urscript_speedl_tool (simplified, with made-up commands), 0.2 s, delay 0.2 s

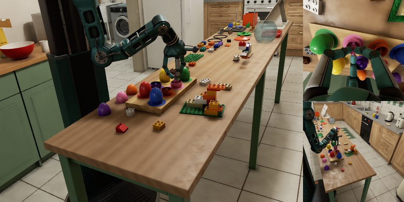R 76 409 1149, 0 100 0, -77 0 -64, 11, tips 0 -14 152, 9 5 152, -14 8 152. Base. Camera 487, -3 41 91, 100 8 0

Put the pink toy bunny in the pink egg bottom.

speedl(in_tool([0.001, 0.001, 0.009, 0.00, 0.00, 0.00]), a=5)
rq_move(255)
set_thumb([0.000, 0.000, 0.000])
set_index([0.000, 0.000, 0.000])
set_middle([0.000, 0.000, -0.005])
set_base([0.000, 0.000, 0.00])
